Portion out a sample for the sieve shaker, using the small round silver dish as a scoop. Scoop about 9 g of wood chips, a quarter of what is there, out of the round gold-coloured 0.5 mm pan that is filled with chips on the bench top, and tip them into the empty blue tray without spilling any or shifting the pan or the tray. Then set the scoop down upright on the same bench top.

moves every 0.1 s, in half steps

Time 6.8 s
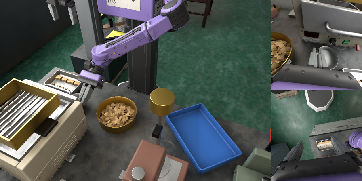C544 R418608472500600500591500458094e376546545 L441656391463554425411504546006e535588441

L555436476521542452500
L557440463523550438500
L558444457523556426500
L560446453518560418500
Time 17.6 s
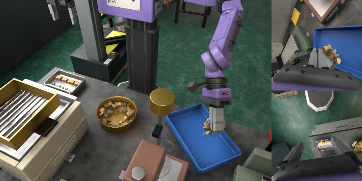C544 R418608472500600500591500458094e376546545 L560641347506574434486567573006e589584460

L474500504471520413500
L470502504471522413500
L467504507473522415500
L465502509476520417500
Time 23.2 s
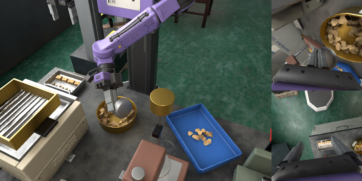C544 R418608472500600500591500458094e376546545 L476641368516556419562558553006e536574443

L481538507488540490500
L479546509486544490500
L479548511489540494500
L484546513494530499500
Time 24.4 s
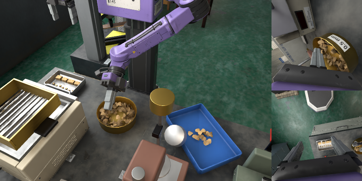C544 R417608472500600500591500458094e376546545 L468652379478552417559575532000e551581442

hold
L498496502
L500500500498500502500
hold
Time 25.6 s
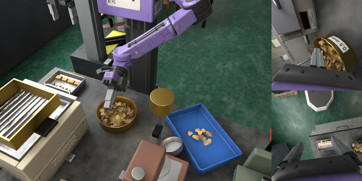C544 R418608472500600500591500458094e376546545 L468651380473548416552580529000e554583443

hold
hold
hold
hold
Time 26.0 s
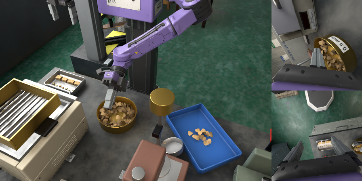C544 R418608472500600500591500458094e376546545 L468651380473548416552580529000e554583443

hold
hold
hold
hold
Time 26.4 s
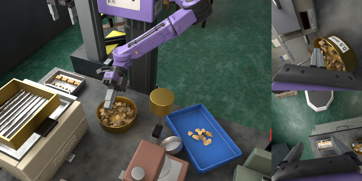C544 R418608472500600500591500458094e376546545 L468651380473548416552580529000e554583443

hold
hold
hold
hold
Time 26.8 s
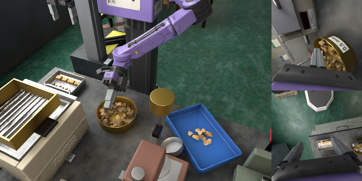C544 R418608472500600500591500458094e376546545 L468651380473548416552580529000e554583443

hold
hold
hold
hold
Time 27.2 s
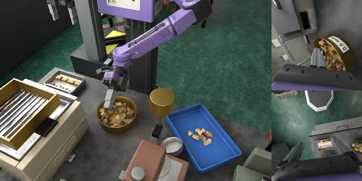C544 R418608472500600500591500458094e376546545 L468651380473548416552580529000e554583443

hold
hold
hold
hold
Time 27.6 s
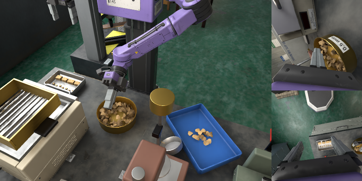C544 R418608472500600500591500458094e376546545 L468651380473548416552580529000e554583443

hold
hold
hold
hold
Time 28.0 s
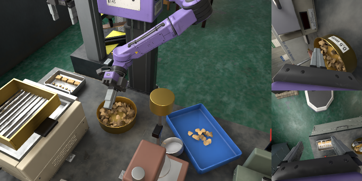C544 R418608472500600500591500458094e376546545 L468651380473548416552580529000e554583443

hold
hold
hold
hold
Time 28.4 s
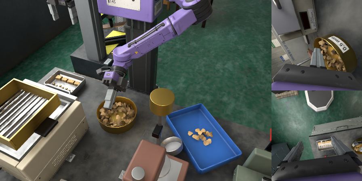C544 R418608472500600500591500458094e376546545 L468651380473548416552580529000e554583443

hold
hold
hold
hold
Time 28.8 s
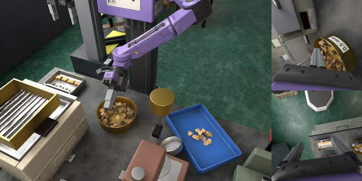C544 R418608472500600500591500458094e376546545 L468651380473548416552580529000e554583443

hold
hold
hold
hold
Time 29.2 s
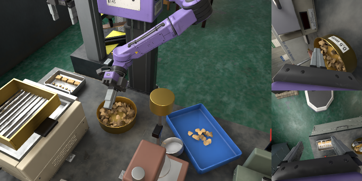C544 R418608472500600500591500458094e376546545 L468651380473548416552580529000e554583443

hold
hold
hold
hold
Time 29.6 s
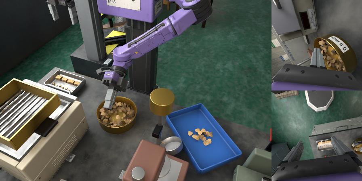C544 R418608472500600500591500458094e376546545 L468651380473548416552580529000e554583443

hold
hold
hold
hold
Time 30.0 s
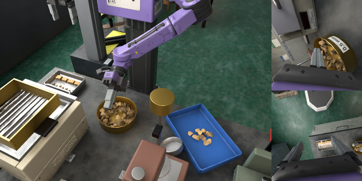C544 R418608472500600500591500458094e376546545 L468651380473548416552580529000e554583443

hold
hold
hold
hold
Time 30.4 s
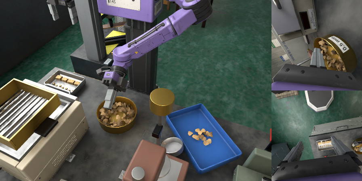C544 R418608472500600500591500458094e376546545 L468651380473548416552580529000e554583443

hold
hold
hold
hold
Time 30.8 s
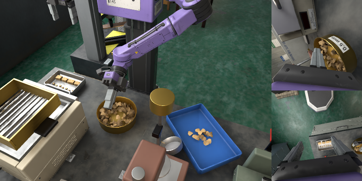C544 R418608472500600500591500458094e376546545 L468651380473548416552580529000e554583443

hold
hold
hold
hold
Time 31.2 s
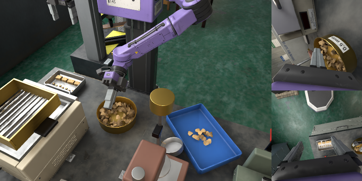C544 R418608472500600500591500458094e376546545 L468651380473548416552580529000e554583443

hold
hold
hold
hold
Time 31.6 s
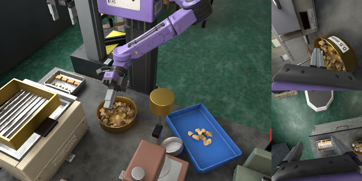C544 R418608472500600500591500458094e376546545 L468651380473548416552580529000e554583443

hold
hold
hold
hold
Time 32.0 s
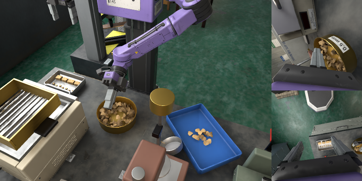C544 R418608472500600500591500458094e376546545 L468651380473548416552580529000e554583443

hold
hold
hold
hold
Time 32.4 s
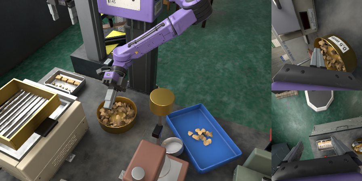C544 R418608472500600500591500458094e376546545 L468651380473548416552580529000e554583443

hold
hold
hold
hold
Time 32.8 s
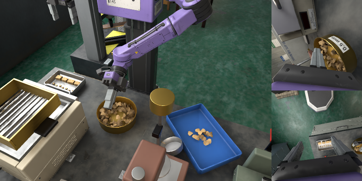C544 R418608472500600500591500458094e376546545 L468651380473548416552580529000e554583443

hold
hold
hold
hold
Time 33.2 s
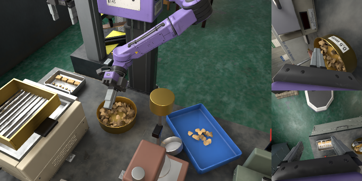C544 R418608472500600500591500458094e376546545 L468651380473548416552580529000e554583443

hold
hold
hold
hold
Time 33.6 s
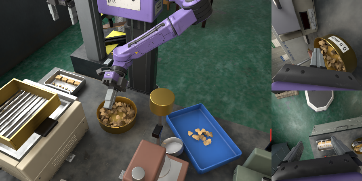C544 R418608472500600500591500458094e376546545 L468651380473548416552580529000e554583443

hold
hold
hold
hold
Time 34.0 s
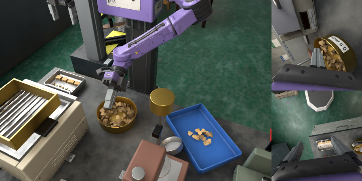C544 R418608472500600500591500458094e376546545 L468651380473548416552580529000e554583443

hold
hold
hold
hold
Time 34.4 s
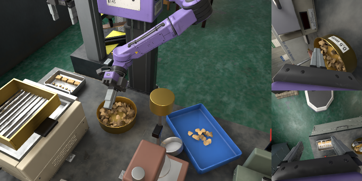C544 R418608472500600500591500458094e376546545 L468651380473548416552580529000e554583443

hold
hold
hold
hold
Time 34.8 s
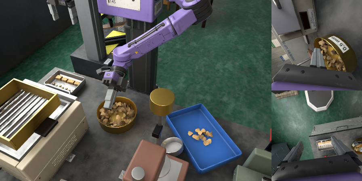C544 R418608472500600500591500458094e376546545 L468651380473548416552580529000e554583443

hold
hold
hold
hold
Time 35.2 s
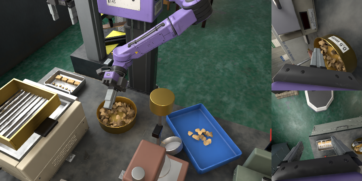C544 R418608472500600500591500458094e376546545 L468651380473548416552580529000e554583443

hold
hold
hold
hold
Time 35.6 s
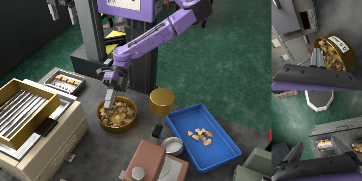C544 R418608472500600500591500458094e376546545 L468651380473548416552580529000e554583443

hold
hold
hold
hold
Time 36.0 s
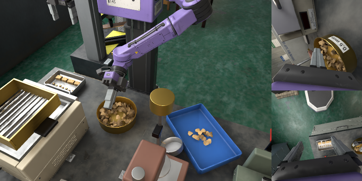C544 R418608472500600500591500458094e376546545 L468651380473548416552580529000e554583443

hold
hold
hold
hold
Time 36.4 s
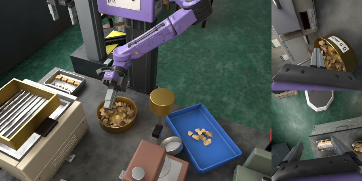C544 R418608472500600500591500458094e376546545 L468651380473548416552580529000e554583443

hold
hold
hold
hold
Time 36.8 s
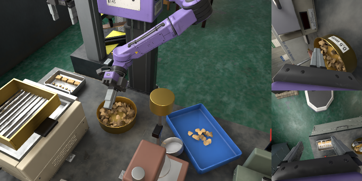C544 R418608472500600500591500458094e376546545 L468651380473548416552580529000e554583443

hold
hold
hold
hold
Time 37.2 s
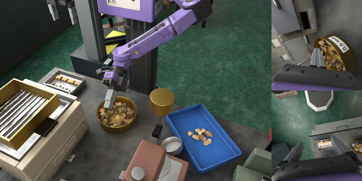C544 R418608472500600500591500458094e376546545 L468651380473548416552580529000e554583443

hold
hold
hold
hold
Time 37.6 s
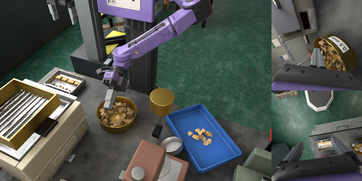C544 R418608472500600500591500458094e376546545 L468651380473548416552580529000e554583443

hold
hold
hold
hold
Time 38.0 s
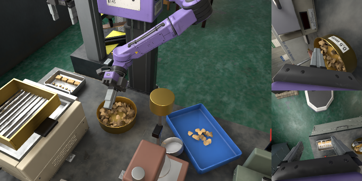C544 R418608472500600500591500458094e376546545 L468651380473548416552580529000e554583443

hold
hold
hold
hold
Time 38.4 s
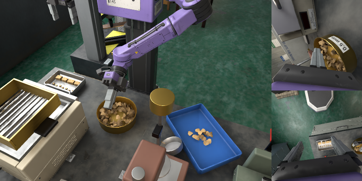C544 R418608472500600500591500458094e376546545 L468651380473548416552580529000e554583443

hold
hold
hold
hold
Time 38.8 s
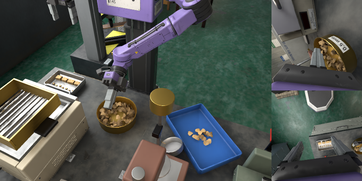C544 R418608472500600500591500458094e376546545 L468651380473548416552580529000e554583443

hold
hold
hold
hold
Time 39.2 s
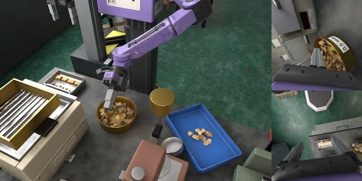C544 R418608472500600500591500458094e376546545 L468651380473548416552580529000e554583443

hold
hold
hold
hold
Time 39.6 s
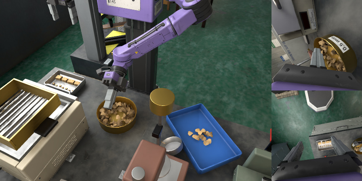C544 R418608472500600500591500458094e376546545 L468651380473548416552580529000e554583443

hold
hold
hold
hold
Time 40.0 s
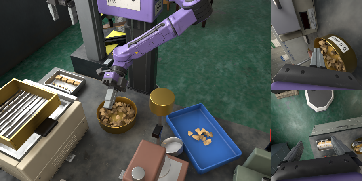C544 R418608472500600500591500458094e376546545 L468651380473548416552580529000e554583443

hold
hold
hold
hold
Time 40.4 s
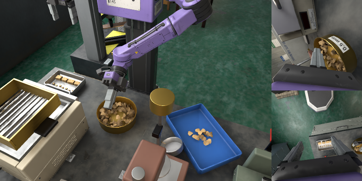C544 R418608472500600500591500458094e376546545 L468651380473548416552580529000e554583443

hold
hold
hold
hold
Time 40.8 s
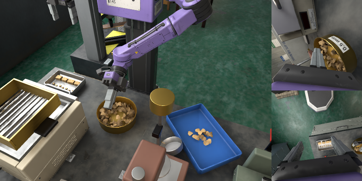C544 R418608472500600500591500458094e376546545 L468651380473548416552580529000e554583443

hold
hold
hold
hold
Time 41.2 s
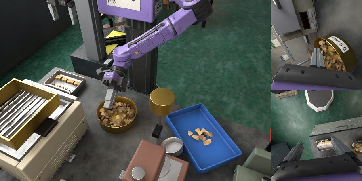C544 R418608472500600500591500458094e376546545 L468651380473548416552580529000e554583443

hold
hold
hold
hold
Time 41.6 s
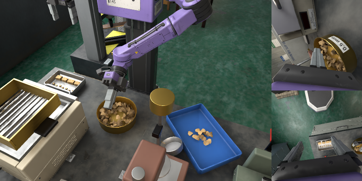C544 R418608472500600500591500458094e376546545 L468651380473548416552580529000e554583443

hold
hold
hold
hold
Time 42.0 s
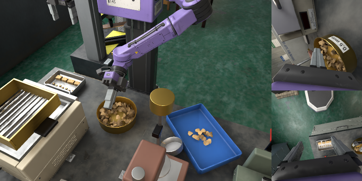C544 R418608472500600500591500458094e376546545 L468651380473548416552580529000e554583443

hold
hold
hold
hold
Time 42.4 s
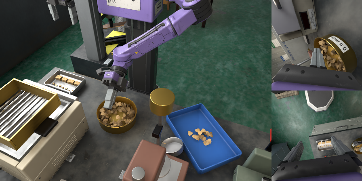C544 R418608472500600500591500458094e376546545 L468651380473548416552580529000e554583443

hold
hold
hold
hold
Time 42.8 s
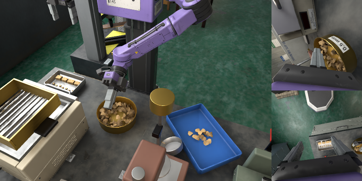C544 R418608472500600500591500458094e376546545 L468651380473548416552580529000e554583443

hold
hold
hold
hold
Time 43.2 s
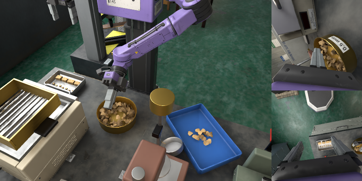C544 R418608472500600500591500458094e376546545 L468651380473548416552580529000e554583443

hold
hold
hold
hold
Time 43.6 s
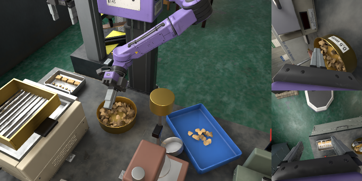C544 R418608472500600500591500458094e376546545 L468651380473548416552580529000e554583443

hold
hold
hold
hold
